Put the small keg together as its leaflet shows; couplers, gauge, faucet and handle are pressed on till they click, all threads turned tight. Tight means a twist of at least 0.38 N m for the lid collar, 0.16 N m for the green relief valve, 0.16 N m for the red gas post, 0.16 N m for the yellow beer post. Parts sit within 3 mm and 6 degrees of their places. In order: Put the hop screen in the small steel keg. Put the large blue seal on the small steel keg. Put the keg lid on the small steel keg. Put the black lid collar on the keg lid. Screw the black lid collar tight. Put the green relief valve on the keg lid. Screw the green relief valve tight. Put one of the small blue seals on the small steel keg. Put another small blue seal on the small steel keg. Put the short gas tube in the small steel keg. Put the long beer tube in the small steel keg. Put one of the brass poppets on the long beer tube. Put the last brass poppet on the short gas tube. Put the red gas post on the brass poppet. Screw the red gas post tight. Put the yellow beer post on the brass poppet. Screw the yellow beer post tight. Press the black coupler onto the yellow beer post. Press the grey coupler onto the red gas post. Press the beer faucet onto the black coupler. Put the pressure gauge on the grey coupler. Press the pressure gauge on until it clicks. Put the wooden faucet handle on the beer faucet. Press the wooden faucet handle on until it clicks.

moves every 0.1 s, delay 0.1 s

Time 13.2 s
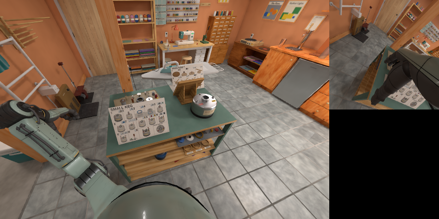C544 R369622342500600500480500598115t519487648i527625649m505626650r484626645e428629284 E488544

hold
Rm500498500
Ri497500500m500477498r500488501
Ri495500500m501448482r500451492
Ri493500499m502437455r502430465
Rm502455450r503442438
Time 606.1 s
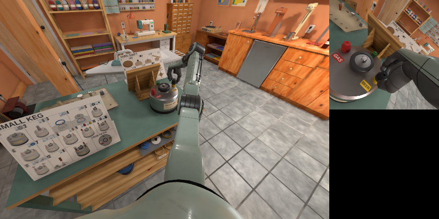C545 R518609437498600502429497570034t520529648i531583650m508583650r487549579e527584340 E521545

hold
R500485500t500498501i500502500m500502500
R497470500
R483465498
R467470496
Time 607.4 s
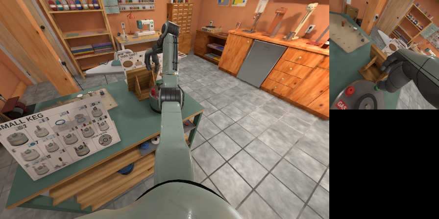C545 R478585433498600502428497569038t520527649i531584650m508585650r487548579e505577343 E521545

R450488494
R450488495
R451489495501499500500
R451489495
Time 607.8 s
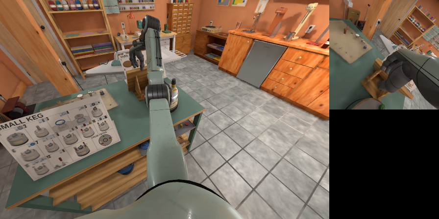C545 R456580431498600502427498568038t520528649i531584650m508585650r487548579e492572343 E521545

R451489495500499501500
R452489495
R459490495
R467492496
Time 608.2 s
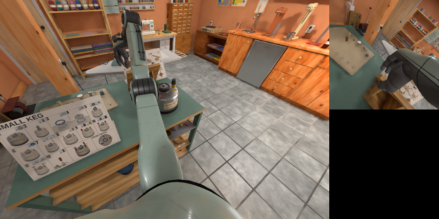C545 R433575428498600501426497567038t520528649i531584650m508585650r487548579e479564341 E521545

R476495498501499500500
R484496499
R492498499
hold
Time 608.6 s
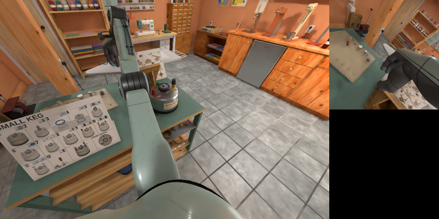C545 R422572427498600502425497566038t520528649i531584650m508585650r487548579e473557338 E521545

R500500500
hold
B500500500
B499500498
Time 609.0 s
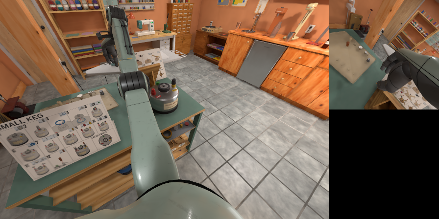C545 R421572427498600502425497566038t520528649i531584650m508585650r487548579e472558338 E521545

B496500495
B492500492
B488500491
B485500489
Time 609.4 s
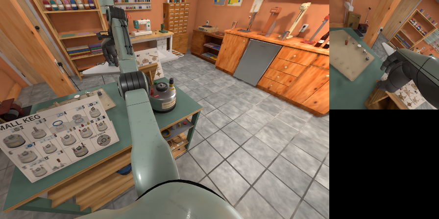C545 R421572427498600502425497566038t520528649i531584650m508585650r487548579e472558338 E521545

B482500486
B479500483
B476500480
R502499500 B473500478
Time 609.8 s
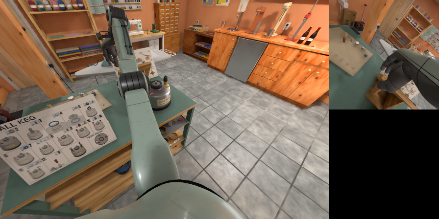C545 R421572427498600502425497566038t520528649i531584650m508585650r487548579e472558339 E521545

B470500475
B467500471
B464500467
B461500463
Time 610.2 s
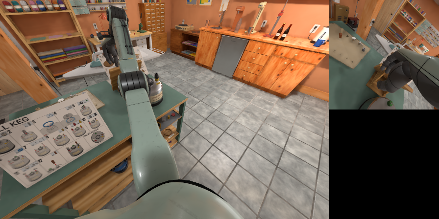C545 R421572427498600502425497566038t520528649i531584650m508585650r487548579e472557340 E521545

B459500459
B456501455
R501500500 B454501451
B452501449
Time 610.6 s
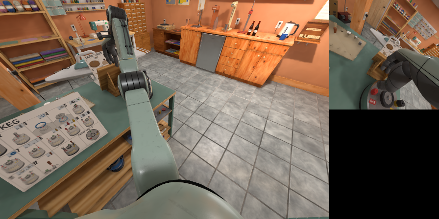C545 R422572427498600502425497566038t520528649i531584650m508585650r487548579e471557340 E521545

B450501446
B447502441
B445502438
R501499500500501500500 B444503438
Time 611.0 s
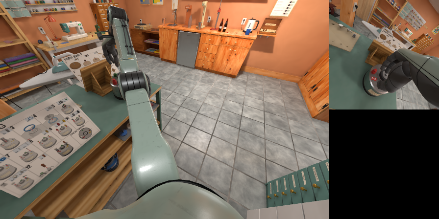C545 R422572427498600502425497566038t520528649i531584650m508585650r487548579e471557341 E521545

B443503436
B441503435
B439503435
B438504433
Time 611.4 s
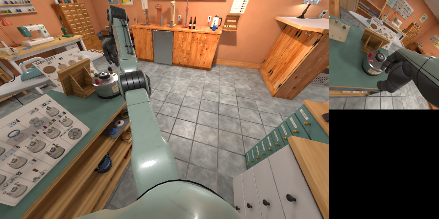C545 R422572427498600502426497567038t520528649i531584650m508585650r487548579e471557341 E521545

B438504431
B437504431
B436504432
B436504431
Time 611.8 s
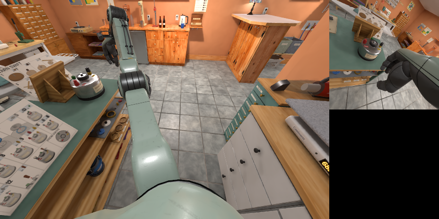C545 R422572427498600502426497567038t520528649i531584650m508585650r487548579e471557341 E521545

B436505430
B435505430
B435505432
B436504433
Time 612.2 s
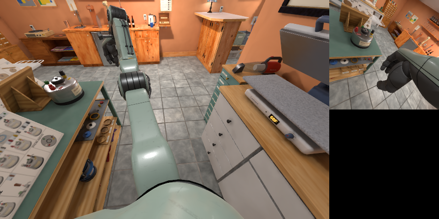C545 R422572427498600502426497567038t520528649i531584650m508585650r487548579e471557341 E521545

B436504433
B437505432
B438505432
B439504436
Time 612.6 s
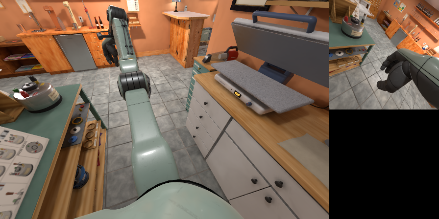C545 R422572428498600502426497567038t520528649i531584650m508585650r487548579e471557341 E521545

B440504438
B442504438
R500500500 B443504440
B444504442
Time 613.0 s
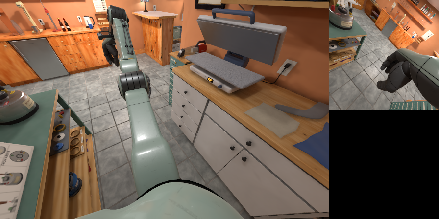C545 R422572427498600502426497567038t520528649i531584650m508585650r487548579e471557341 E521545

B446504444
B448503447
R499500500 B450503450
B452503452
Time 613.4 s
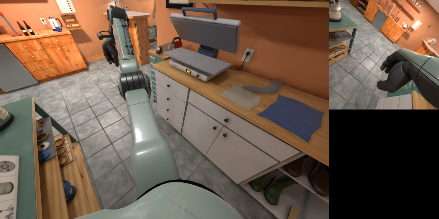C545 R422572427498600502426497567038t520528649i531584650m508585650r487548579e471558341 E521545

B455503454
B458502458
B460502461
R498501500 B462502464
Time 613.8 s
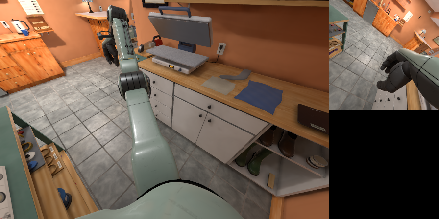C545 R422572427498600502426497567038t520528649i531584650m508585650r487548579e472558340 E521545

B465502467
B468501471
B471501474
R499500500 B474501476
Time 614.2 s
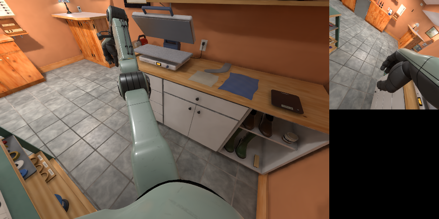C545 R421572427498600502426497567038t520528649i531584650m508585650r487548579e472558340 E521545

B477501480
B480500484
R499500500500499500500 B483500486
B486500487
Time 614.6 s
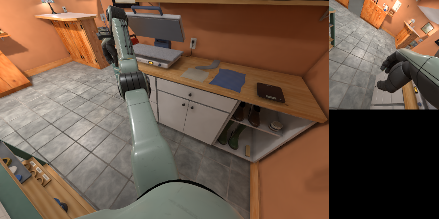C545 R421572427498600502426497567038t520528649i531584650m508585650r487548579e472558339 E521545

B490500490
B493500493
B496500495
hold
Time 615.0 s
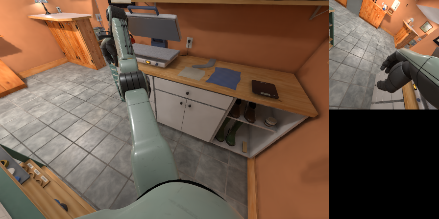C545 R421572427498600502425497566038t520528649i531584650m508585650r487548579e472557339 E521545

hold
hold
B498500500
B493500499
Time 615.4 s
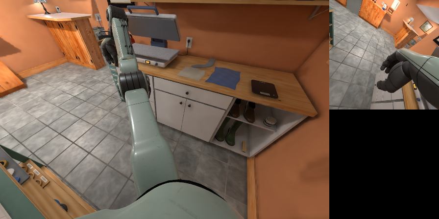C545 R421572427498600502425497566038t520528649i531584650m508585650r487548579e472557338 E521545

B486500496
B478500494
B471500494
B464500492
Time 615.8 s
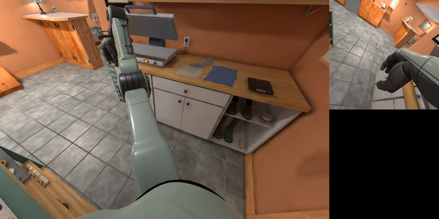C545 R421572427498600502425497566038t520528649i531584650m508585650r487548579e473557339 E521545

B458500489
B452500487
B448500485
B444500482
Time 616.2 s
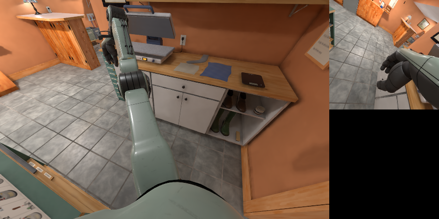C545 R421572427498600502425497566038t520528649i531584650m508585650r487548579e473557341 E521545

B441501480
R501500500 B440501479
B439501480
B439501480
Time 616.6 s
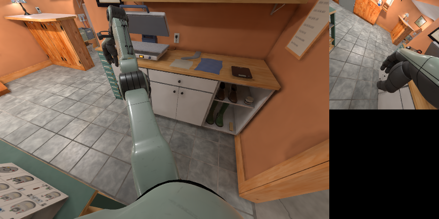C545 R421572427498600502425497566038t520528649i531584650m508585650r487548579e473557341 E521545

R499500500 B440501480
B443501481
R499500500 B446501482
B450501484
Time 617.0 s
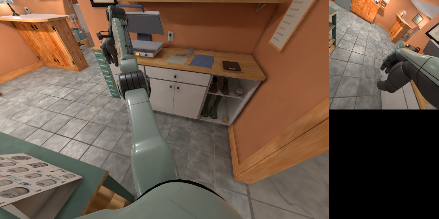C545 R421572427498600502425497566038t520528649i531584650m508585650r487548579e473557341 E521545

B456500486
B461500487
B467500488
B474500490
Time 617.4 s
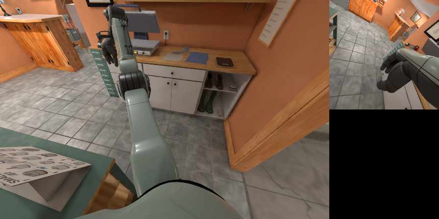C545 R421572427498600502425497566038t520528649i531584650m508585650r487548579e473557340 E521545

B482500493
B490500496
hold
hold
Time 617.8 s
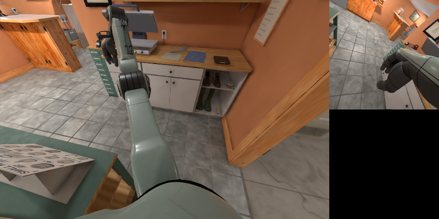C545 R421572427498600502425497566038t520528649i531584650m508585650r487548579e473557339 E521545

hold
hold
hold
hold
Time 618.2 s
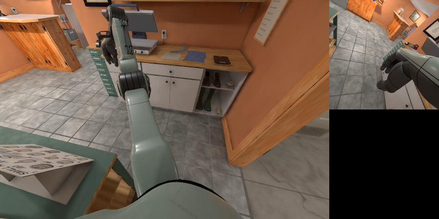C545 R421572427498600502425497566038t520528649i531584650m508585650r487548579e473557338 E521545

hold
B499500501
B494500506
B485500513
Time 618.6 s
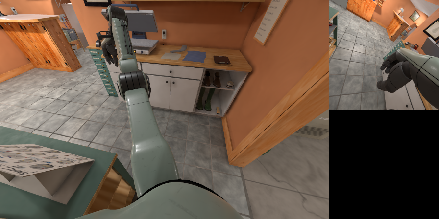C545 R421572427498600502425497566038t520528649i531584650m508585650r487548579e473557338 E521545

B475500522
R497497496 B467499530
R497498497 B459498538
B453498542
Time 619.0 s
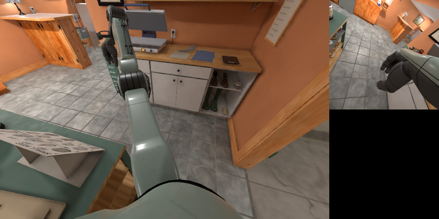C545 R421572427497600502425497566038t520528649i531584650m508585650r487548579e475557341 E521545

B448498544
B444498547
R500499498 B442497550
B441497551
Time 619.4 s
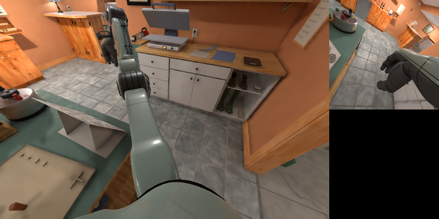C545 R421572427498600502425497566038t520528649i531584650m508585650r487548579e476557341 E521545

B442497549
B444497546
B448498543
B454498538
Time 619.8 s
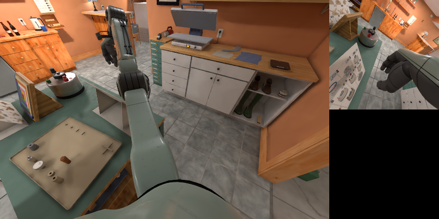C545 R420572427498600502425497566038t520528649i531584650m508585650r487548579e475557341 E521545

R502500502 B460498534
B468499528
R502500501 B476499519
B485499512
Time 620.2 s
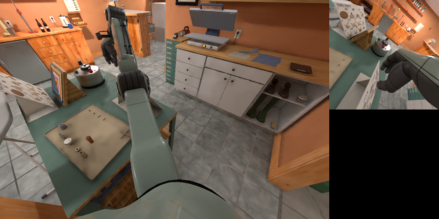C545 R421572427498600503425497566038t520528649i531584650m508585650r487548579e474557340 E521545

R503501502
hold
hold
hold
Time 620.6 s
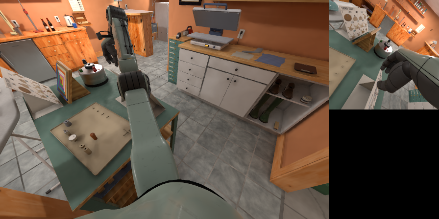C545 R421572427498600502425497566038t520528649i531584650m508585650r487548579e472557338 E521545

hold
hold
hold
R501501501
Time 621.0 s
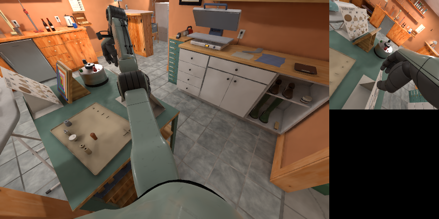C545 R421572427498600502425497566038t520528649i531584650m508585650r487548579e473557338 E521545

hold
hold
R489508492 B500500500
R477517485
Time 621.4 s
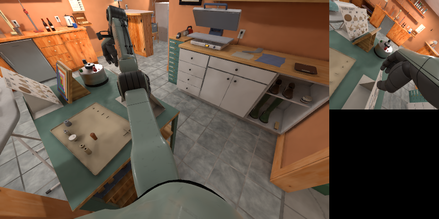C545 R421572427498600502425497567038t520528649i531584650m508585650r487548579e473557338 E521545

R468524480
R463525476
R462526474
R463526475
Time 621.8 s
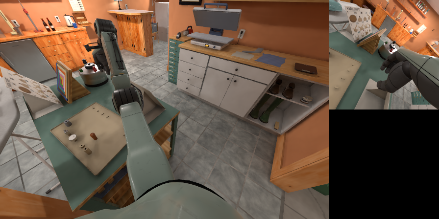C545 R406583417498600502425497566038t520528649i531584650m508585650r487548579e464573335 E521545

R463527476
R462527476
R462527475
R463526475
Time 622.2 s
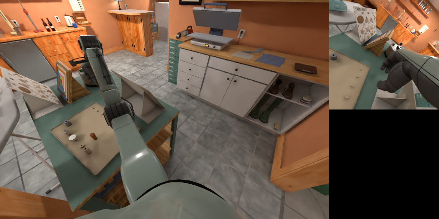C545 R389595406498600502425497567038t520528649i531584650m508585650r487548579e454585328 E521545

R463526475
R463527475
R463527475
R463527476
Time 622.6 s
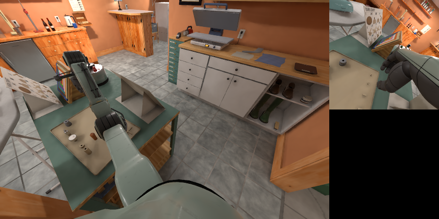C545 R372607395498600502425497566038t520528649i531584650m508585650r487548579e446594320 E521545

R463527476
R463527475
R464528475
R464529476
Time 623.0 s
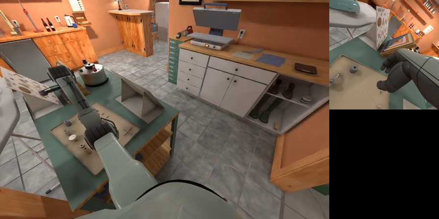C545 R355619384498600502425497566038t520528649i531584650m508585650r487548579e438598312 E521545

R465529477
R467529478
R472526481
R478522486
